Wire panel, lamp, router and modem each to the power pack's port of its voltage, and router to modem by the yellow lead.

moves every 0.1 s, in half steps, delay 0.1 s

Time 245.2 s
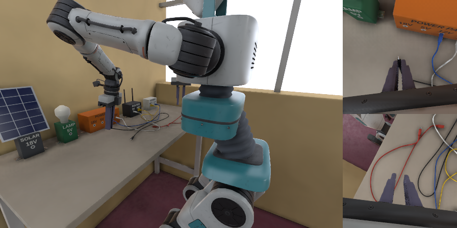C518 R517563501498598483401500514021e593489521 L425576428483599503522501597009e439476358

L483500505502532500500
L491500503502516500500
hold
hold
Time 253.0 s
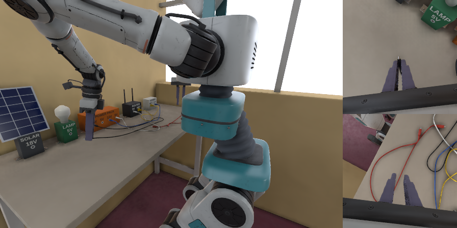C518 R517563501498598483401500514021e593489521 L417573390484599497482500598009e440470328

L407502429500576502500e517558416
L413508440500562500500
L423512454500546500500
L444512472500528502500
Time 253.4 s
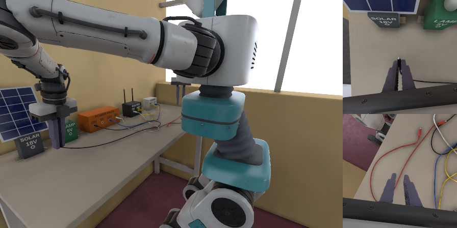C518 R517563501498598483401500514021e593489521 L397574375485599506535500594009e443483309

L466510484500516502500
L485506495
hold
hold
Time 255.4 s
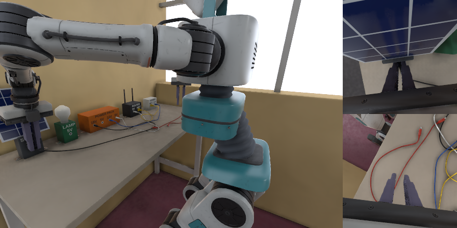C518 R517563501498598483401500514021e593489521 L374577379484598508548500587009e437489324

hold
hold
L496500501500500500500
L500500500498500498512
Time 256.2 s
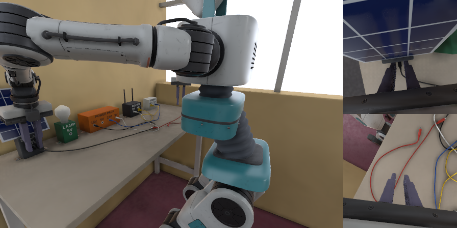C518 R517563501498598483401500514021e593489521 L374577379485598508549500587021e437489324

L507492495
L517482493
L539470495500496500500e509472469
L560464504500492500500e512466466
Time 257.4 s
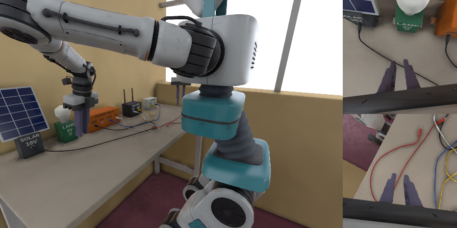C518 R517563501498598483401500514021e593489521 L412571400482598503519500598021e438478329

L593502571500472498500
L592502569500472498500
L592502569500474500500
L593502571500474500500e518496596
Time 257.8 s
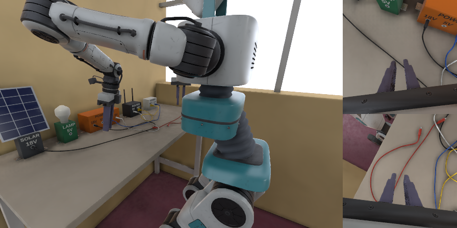C518 R517563501498598483401500514021e593489521 L432571416482598499499501600021e437476347

L593502571500474498500e524498595
L591502571502474498500
L592502569502474500500
L592502569500474500500
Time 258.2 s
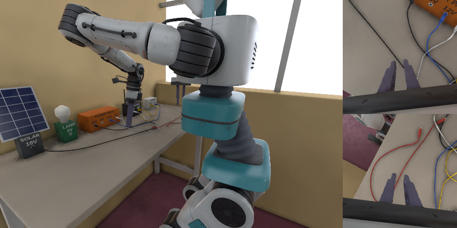C518 R517563501498598483401500514021e593489521 L453572431483598496480500598021e442476368

L591502571500474500500
L590504568502474500500
L581512561502480500500
L568520550502486498500
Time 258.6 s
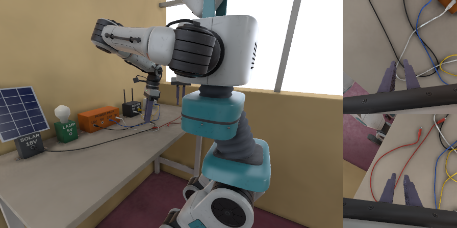C518 R517563501498598483401500514021e593489521 L473572446484598492461500592021e453479388

L547518534502492498500
L529512519500496500500
L513506508
hold
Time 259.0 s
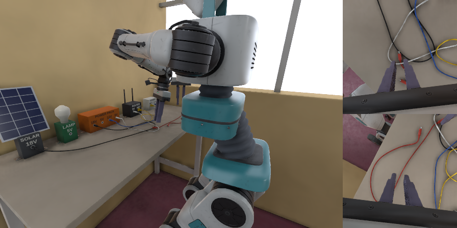C518 R517563501498598483401500514021e593489521 L484576455484598491454501589021e461484398

hold
hold
L492508497502500500493
L487516494
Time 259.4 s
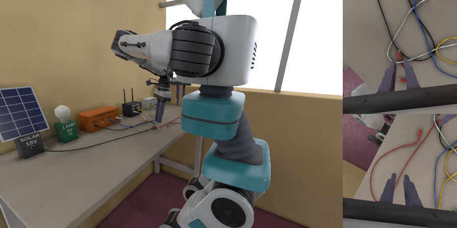C518 R517563501498598483401500514021e593489521 L484576455484598491454501589021e462484398

L482528489
L482534489
L489530494
L496522497
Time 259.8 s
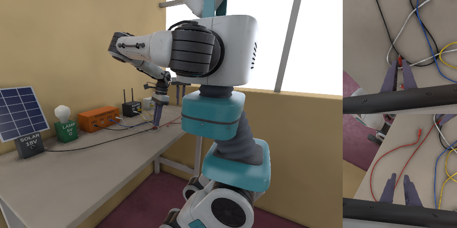C518 R517563501498598483401500514021e593489521 L481582453484598492454500589014e460486397

L503514496
L503504494
L503500492
L503502492
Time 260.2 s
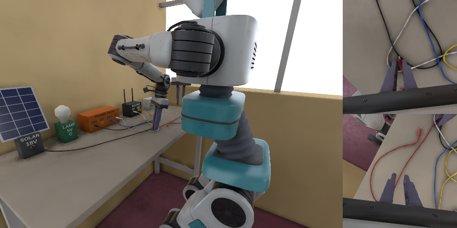C518 R517563501498598483401500514021e593489521 L481585452484598492454500589014e459488397

hold
L500502498
L500502500500500498486
hold
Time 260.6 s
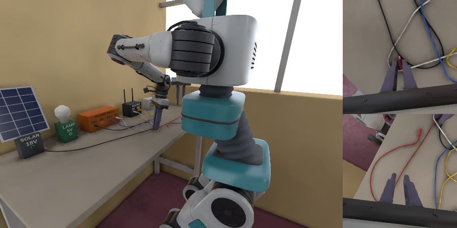C518 R517563501498598483401500514021e593489521 L481585451484598492454500589014e459488396

hold
hold
hold
hold
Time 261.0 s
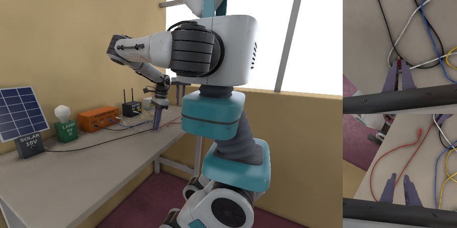C518 R517563501498598483401500514021e593489521 L481586451485599492454500589009e459488396

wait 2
L498488498500502500500
L491478494500504500500
L471472481500510500500
L451474467498518500500
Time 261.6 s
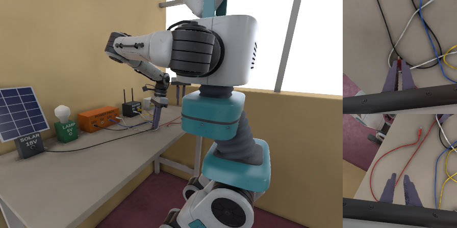C518 R517563501498598483401500514021e593489521 L480582450485599493456500590009e458486395

L433478456498526500500
L421484450500530500500
L414488445500532500500e454474423
L414490443498532502500
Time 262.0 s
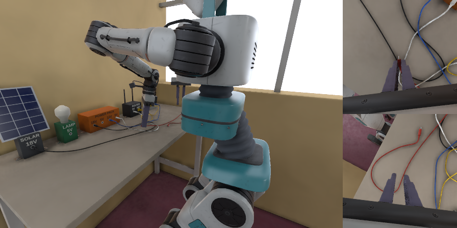C518 R517563501498598483401500514021e593489521 L464578440484599496475499597009e448481382

L413490442498534502500
L413490440500534500500
L411492438500536500500
L409492438498538500500
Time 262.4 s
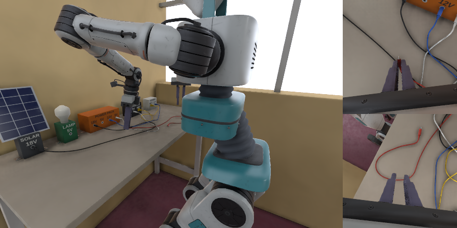C518 R517563501498598483401500514021e593489521 L445576427483599501501500600009e440477363

L409492438498538502500
L407492437500538502500e491496409
L409492438500538500500e496500416
L411494440500536500500e500506427
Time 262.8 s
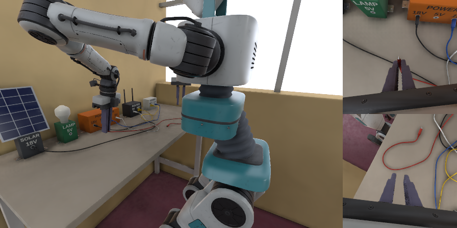C518 R517563501498598483401500514021e593489521 L425574413483598505529500596009e437477343

L419504450500528502500
L429510463500520502500
L449512477498512502500
L469510489500506500500
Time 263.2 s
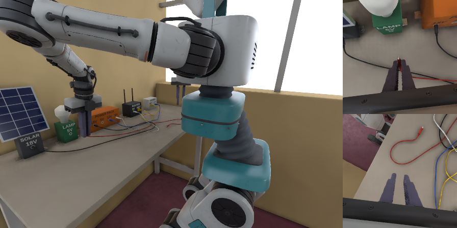C518 R517563501498598483401500514021e593490521 L409575403485598508547500588009e437479330

L487504496
hold
hold
hold
hold
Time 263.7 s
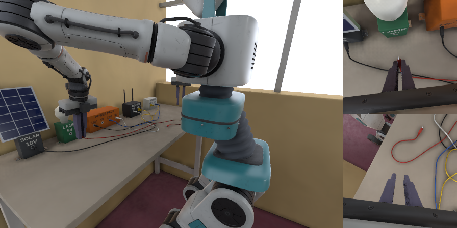C518 R517563501498598483401500514021e593490521 L406576402485598509548500588009e437481329

L500500502500502500500
hold
hold
hold
L491500507
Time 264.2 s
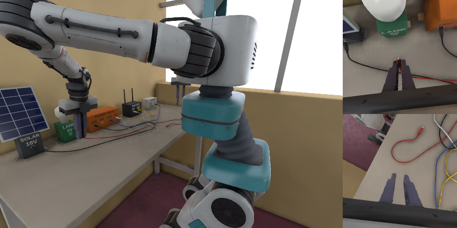C518 R517563501498598483401500514021e593490521 L406576402485598509549500587009e437481330

L480502513
L462504522
L451506526
L455504525
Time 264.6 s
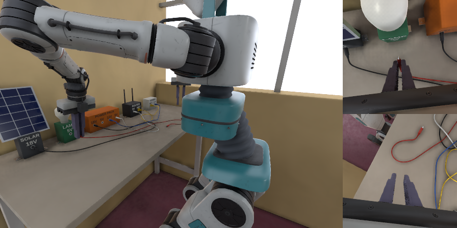C518 R517563501498598483401500514021e593490521 L401576405485599509549500587009e436482333

L466502521
L478502512
L482500509
L486498508502500502500
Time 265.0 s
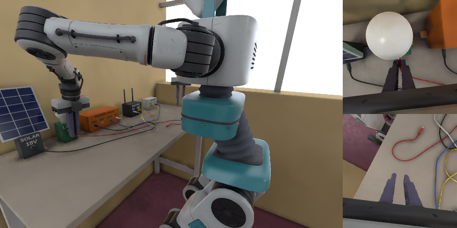C518 R517563501498598483401500514021e593490521 L394577409485599509549500587009e436485340

L486498508501500504500
L484498511
L484496511503500505500
L488496508
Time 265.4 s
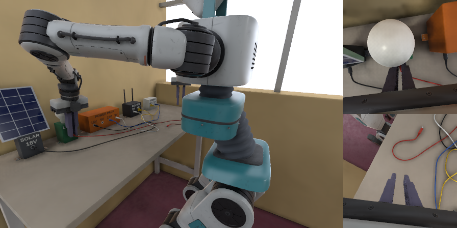C518 R517563501498598483401500514021e593490521 L392578410485598508549501587009e436486342

hold
hold
L495498503502500502500
L502498500502500500512
L502500500
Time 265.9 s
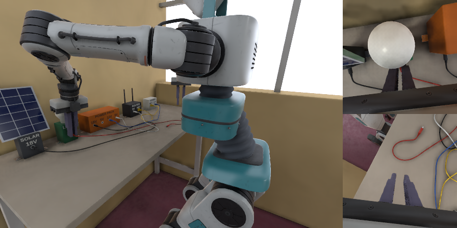C518 R517563501498598483401500514021e593490521 L392578410485598508549500587009e436486342

L502500500500500500500
hold
R498500498 L502498500
R494504489498504500500 L507492495
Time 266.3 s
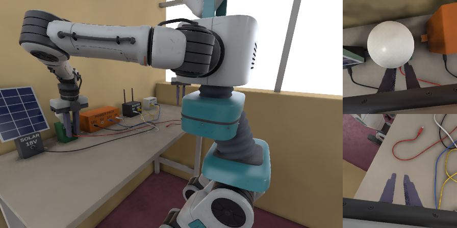C518 R517563501498598483401500514021e593490521 L392578410485599508549500587021e436486342

R488510474498508500500 L516480489
R478520450496516501500e477490506 L531466473e505466460
R466528429491522503500 L542456455
R456532411489528504500 L547458427
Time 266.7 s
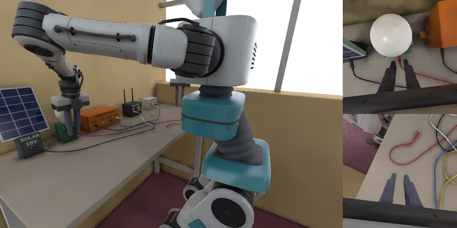C518 R514566495496598481402500521021e590489522 L396573407484598508549500587021e436482337

R454536401489532504500 L544466408
R455534405491530505500 L540474407
R461530418491526505500 L534480419
R472522440493520505500 L524486441
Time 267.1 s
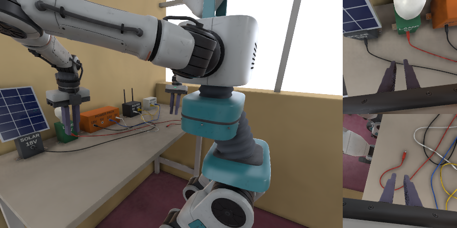C518 R505573475490596476409501541021e577488524 L405565390484598509549500587021e441477316

R484512465495512503500 L514490464
R493506485e488498500 L507496483
R497502495e498494498 Le500496498
hold
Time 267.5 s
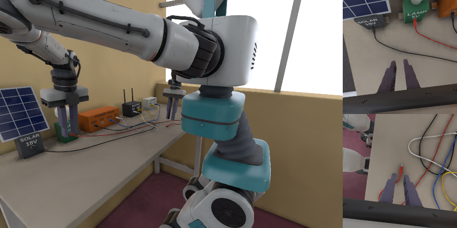C518 R501576466485595474414501550021e570489524 L409563381484598509549500587021e445477307

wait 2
L500500500
hold
L498500498
hold
